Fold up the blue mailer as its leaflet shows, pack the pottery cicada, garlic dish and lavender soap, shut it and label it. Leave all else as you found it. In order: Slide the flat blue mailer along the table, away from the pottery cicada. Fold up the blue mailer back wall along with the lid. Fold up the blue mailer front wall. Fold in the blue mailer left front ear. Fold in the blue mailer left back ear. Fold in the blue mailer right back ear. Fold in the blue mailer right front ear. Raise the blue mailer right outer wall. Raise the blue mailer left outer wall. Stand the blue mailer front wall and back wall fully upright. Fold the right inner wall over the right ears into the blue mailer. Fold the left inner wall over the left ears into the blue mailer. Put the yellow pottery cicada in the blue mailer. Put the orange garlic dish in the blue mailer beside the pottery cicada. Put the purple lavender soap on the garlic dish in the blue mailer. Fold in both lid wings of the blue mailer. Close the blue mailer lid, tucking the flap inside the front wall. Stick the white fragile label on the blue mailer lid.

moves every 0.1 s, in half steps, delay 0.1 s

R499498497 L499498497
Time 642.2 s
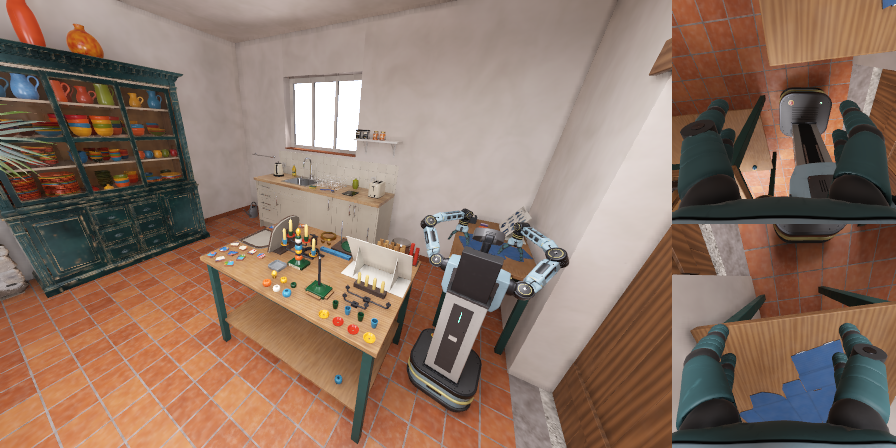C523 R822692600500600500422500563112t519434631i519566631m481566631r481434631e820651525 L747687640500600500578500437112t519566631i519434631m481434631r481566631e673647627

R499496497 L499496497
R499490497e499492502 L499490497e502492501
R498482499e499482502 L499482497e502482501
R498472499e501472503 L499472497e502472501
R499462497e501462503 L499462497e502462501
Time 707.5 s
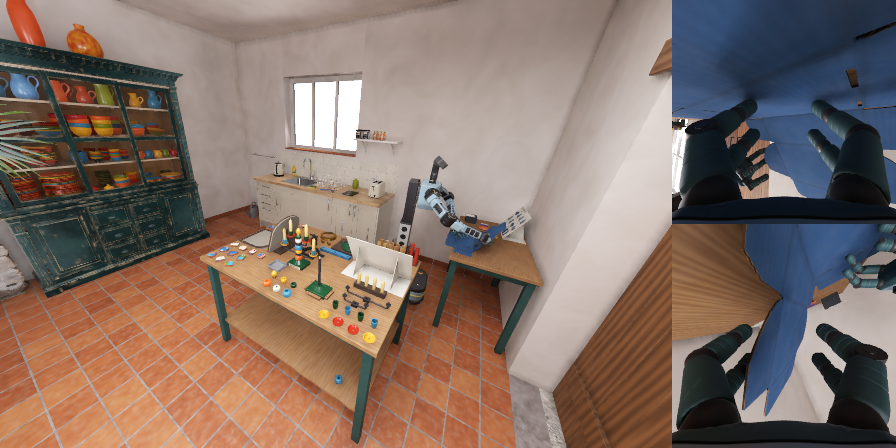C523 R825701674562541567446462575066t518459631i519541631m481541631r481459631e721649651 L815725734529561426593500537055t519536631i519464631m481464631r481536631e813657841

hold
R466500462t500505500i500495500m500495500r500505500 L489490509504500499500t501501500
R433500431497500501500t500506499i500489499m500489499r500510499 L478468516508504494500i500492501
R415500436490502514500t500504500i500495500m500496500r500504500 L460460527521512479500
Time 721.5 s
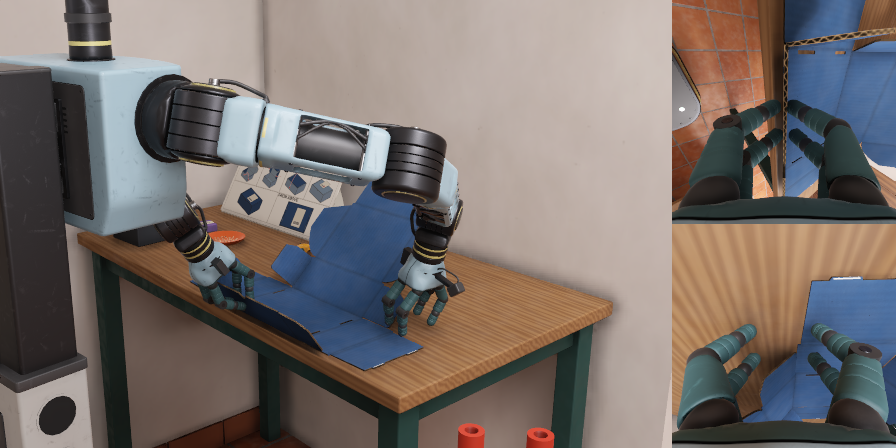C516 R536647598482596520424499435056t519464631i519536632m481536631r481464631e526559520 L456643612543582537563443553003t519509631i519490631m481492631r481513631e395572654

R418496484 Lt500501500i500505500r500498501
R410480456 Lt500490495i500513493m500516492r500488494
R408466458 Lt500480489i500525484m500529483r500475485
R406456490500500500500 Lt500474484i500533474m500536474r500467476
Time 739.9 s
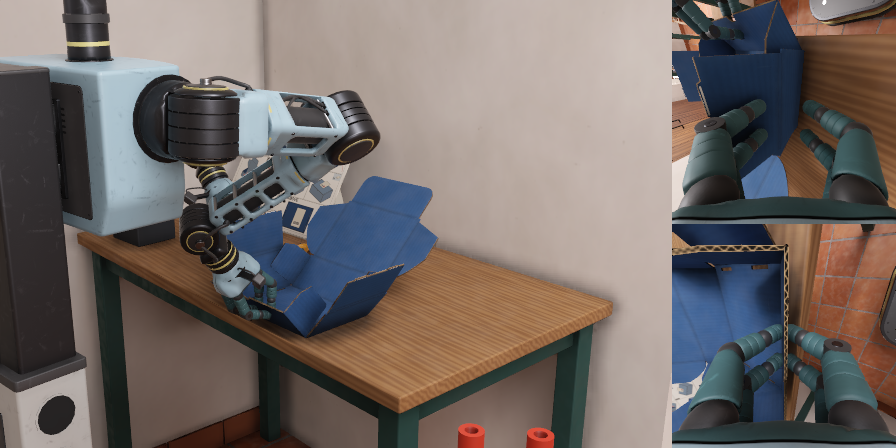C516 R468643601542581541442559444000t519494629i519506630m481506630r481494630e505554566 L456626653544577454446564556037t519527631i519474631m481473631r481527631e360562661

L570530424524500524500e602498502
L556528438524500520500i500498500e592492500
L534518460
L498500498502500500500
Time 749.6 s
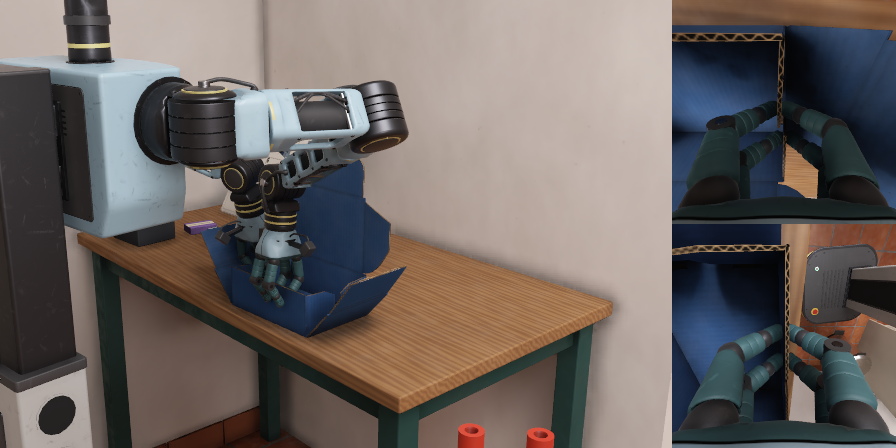C516 R474640607493600495428492431000t519494629i519506630m481506630r481494630e516548555 L465641646515598514431500573000t519502627i519489628m481494626r481508627e387564660

Rt500448504i500543506m500547505r500449504
Ri500551503m500550503r500452503
Rt500473496i500540498m500537498r500465497
Rt500485495i500528494m500525494r500477494
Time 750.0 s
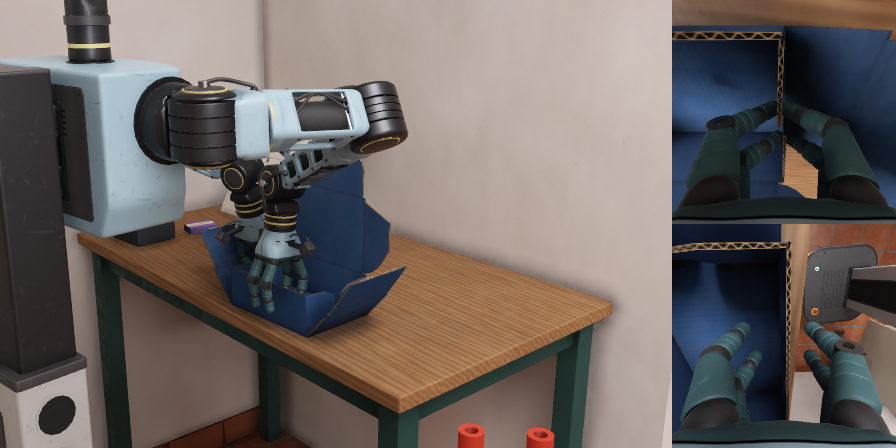C516 R474641607494600495428492431073t519449636i519539637m481541637r481457637e516548555 L465641646515598514431500573000t519503627i519489628m481494626r481508627e387564660

Rt500491497
hold
R500478496504500496500t500511500i500491499m500491499r500509499
R500440494508498492500t500512500 L500502498
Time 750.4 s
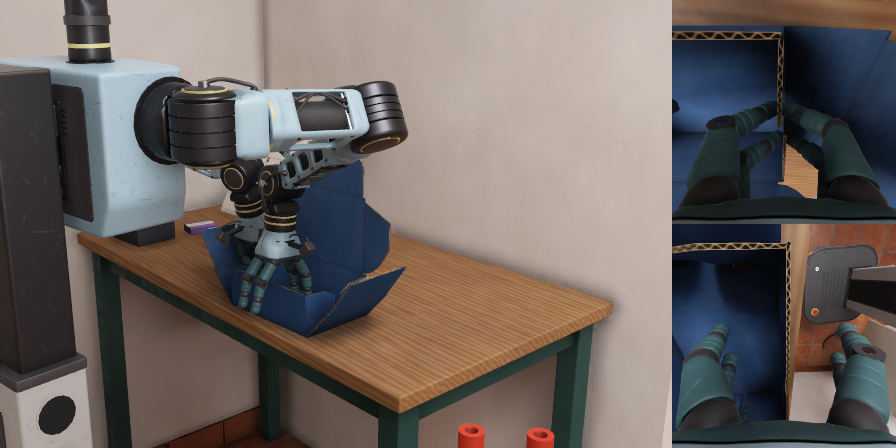C516 R474641607494600495428492431112t519434631i519565631m481564632r481435631e516548555 L465641646515598514431500573000t519503627i519489628m481494626r481508627e387564660

R506408486512504488500t500511500i500489500m500489500r500511500 L500504498
R516398480514512490500t500510499i500490499m500490499r500510499
R538410470512530496500t500511498i500489500m500490499r500511499 L500506498
R562428460512550506500t500511493i500489495m500489494r500511494e540458402
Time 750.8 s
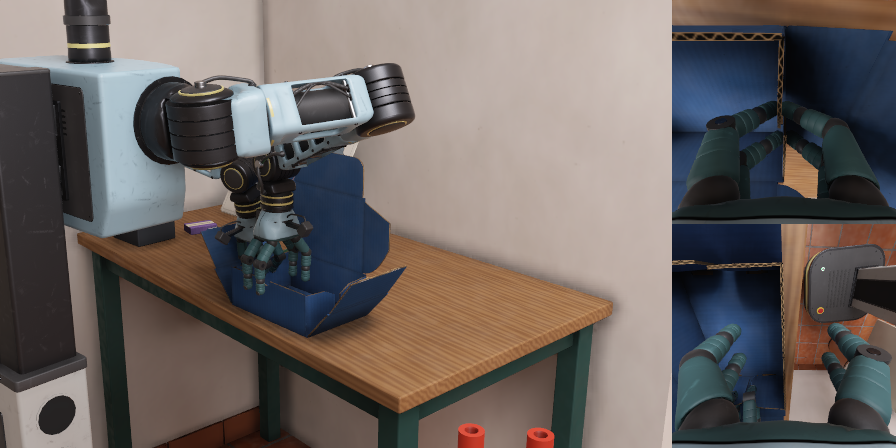C516 R475628606499600501426500432087t519449631i519552631m481552632r481448631e518540551 L465641646515598514431500573000t519503627i519489628m481494626r481508627e387564660

R582444452510564514500t500511488i500488488m500488487r500513487
R590454448510572518500t500505491i500494491m500494491r500506491
R590460452508576522500t500504493i500495492m500495492r500505492
R588466458506576524500t500501500i500497500m500497500r500503500
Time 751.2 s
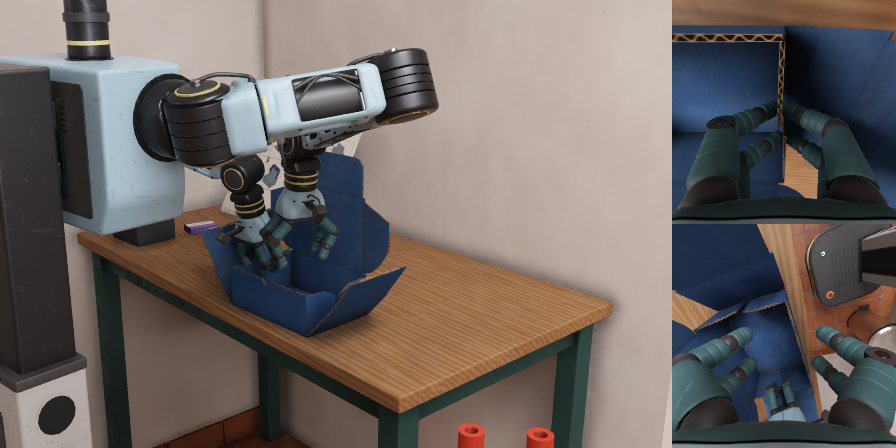C516 R488617599495599509408499460060t519463621i519539623m481538622r481462622e525534532 L465641646515598514431500573000t518503627i519489628m481494626r481508627e388563660

R584472462502576524500t500508498i500487498m500488498r500512498 L498504500
R580476466500574526500t500502499i500497499m500497499r500503499
R578478468500574526500t500506498i500491497m500491497r500509497
R578480470500574526500t500508497i500487495m500487495r500513495
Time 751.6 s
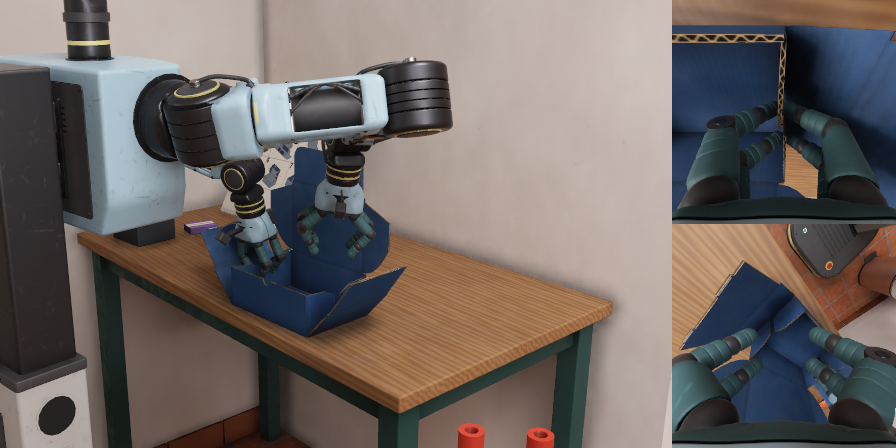C516 R502612592486598516401485504047t519468619i519531621m481531620r481469620e527536512 L465641646515598515431500573000t518503627i519489628m481494626r481508627e388563660

R578486468502570530500t500499499i500503499m500502499r500498499
R578498464506564534500t500494501i500508499m500509500r500491500
R576518456514552542500t500492501
R576540448522540552500i500506499
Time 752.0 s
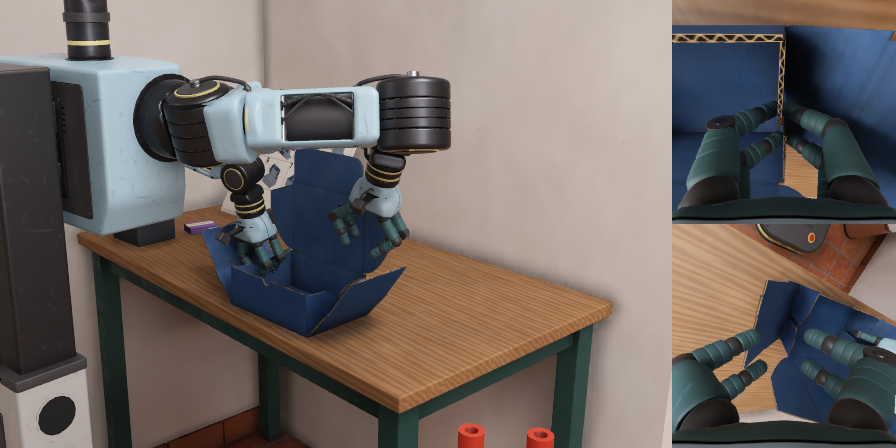C516 R516609587477594525415468543044t519469617i519529619m481529618r481471618e525540499 L465641646515598515431500573000t518503627i519489628m481494626r481508627e388563660

R576558440530528558500
R578570436536522562500
R568580444536518554500
R548594462532514540500
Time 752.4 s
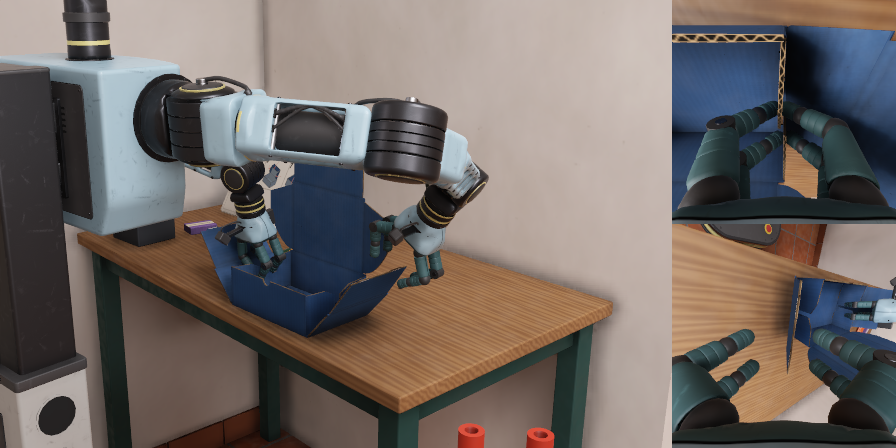C516 R528618578454577544441437550054t519465618i519535618m481535618r481465618e522547490 L465641646515598515431500573000t518503627i519489628m481494626r481508627e388563660

R516596490522508524500e512544548
R484590518e514538556
R458562542500502500500e510522542
R444526556490502490500
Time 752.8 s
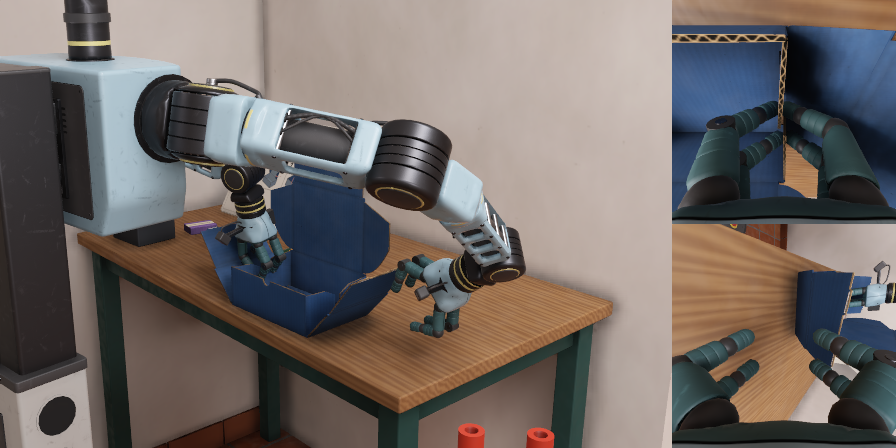C516 R533633575444560557458420542054t519465618i519535618m481535618r481465618e524554497 L465641646515598515431500573000t518503627i519489628m481494626r481508627e387564660

R438486562482502482500
R438452562478500476500
R438434564474500474500
R434432566472500472500
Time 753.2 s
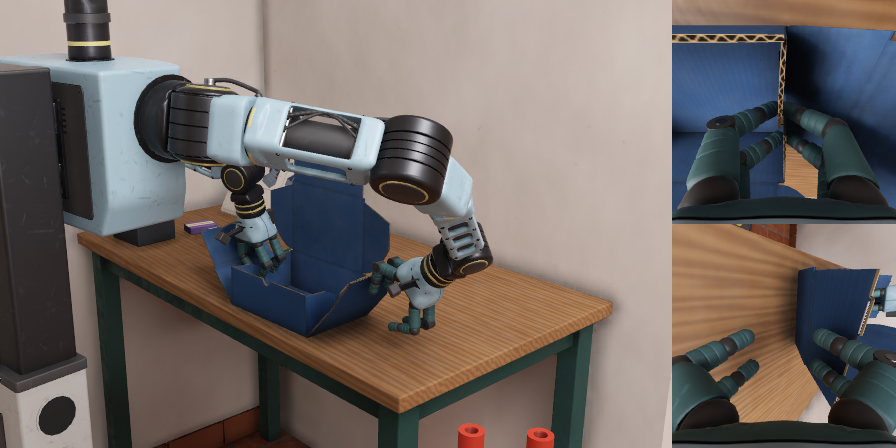C516 R524635584449569552452427549054t519465618i519535618m481535618r481465618e525552499 L465641646515598515431500573000t518503627i519489628m481494626r481508627e387564660

R430444570472500472500e512450552
R428458574472500472500e512460574
R428478574472500474500e510468594
R432496572474500476500e504468612
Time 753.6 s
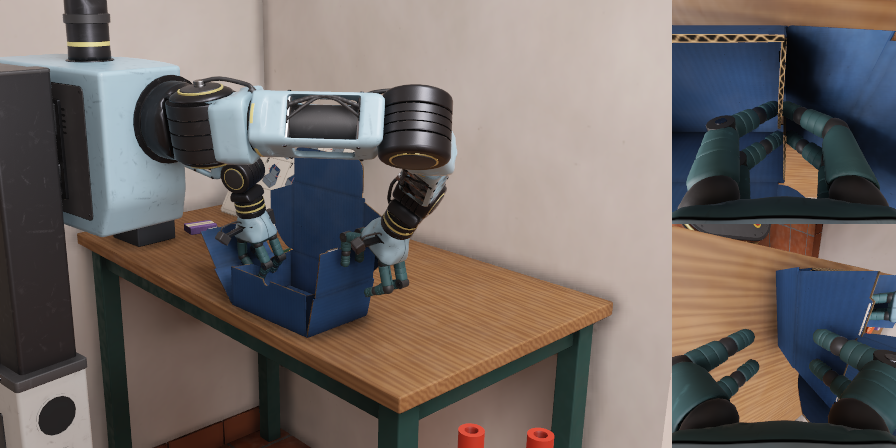C516 R513625595461584539441445560054t519465618i519535618m481535618r481465618e527543507 L465641646515598515431500573000t518503627i519489628m481494626r481508627e388564660

R436520566474500474500e494468628
R442542556474502472500e482474636
R454558544468500468500m500501500e468482644
R468568530462500464500m500502500e458496640
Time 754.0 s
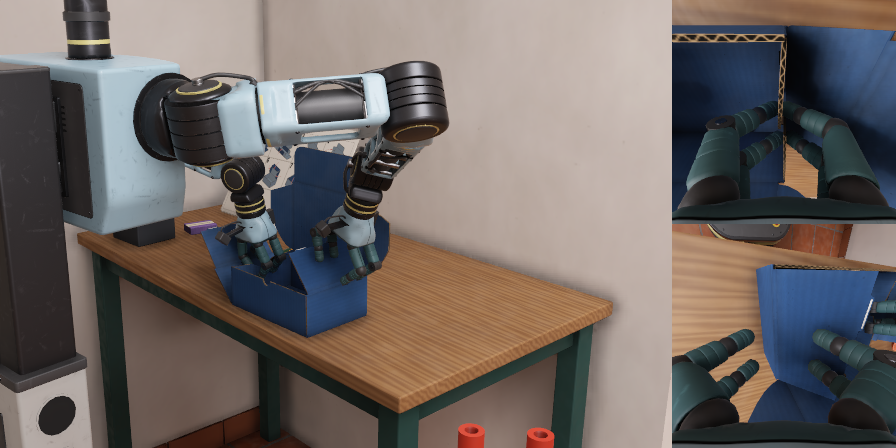C516 R502627606475594525434465567054t519465618i519535617m481534618r481465618e526538527 L465641646515598515431500573000t518503627i519489627m481494626r481508627e388563660

R482560518466500468500e460510612
R490538508480500478500m500503500e474510564
Rm500503501
R500506498498500496500
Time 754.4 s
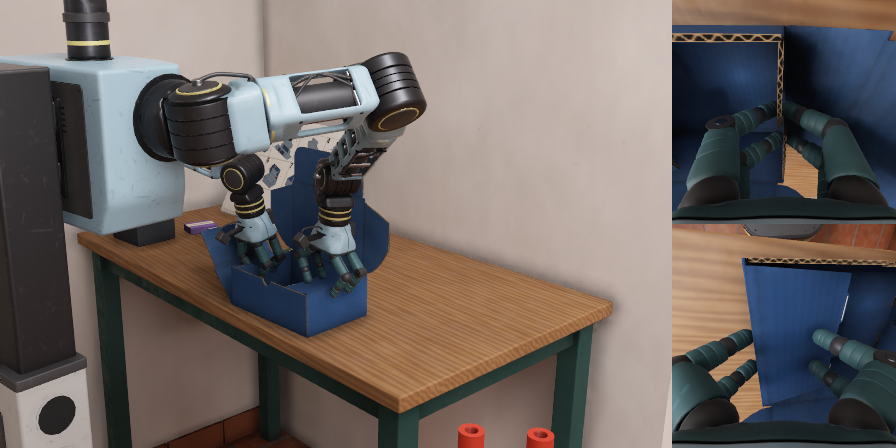C516 R498637610492599507430490571054t519465618i519535617m481534617r481464618e520538546 L465641646515598514431500573000t518503627i519489627m481494626r481508627e388563660

Rm500501500
hold
hold
R502516496492500494500i500493495m500493495e496516510
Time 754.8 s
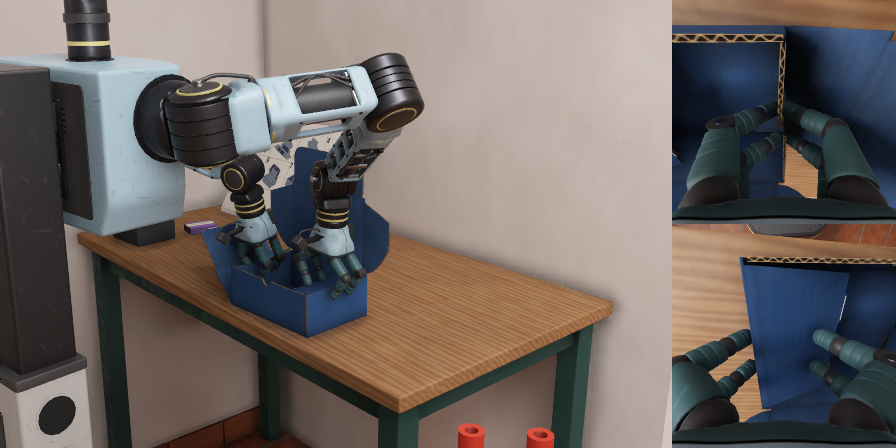C516 R498638610494600506430491571054t519465618i519535618m481535618r481464618e520538548 L465641646515598515431500573000t518503627i519489627m481494626r481508627e388564660

R506532494486500486500e490534524
R508544492480500480500i500494495m500494495e484544534
R510546490476500476500i500496496m500496496e478546540 Le502504498
R508542490476500474500i500501500m500497497e470544548
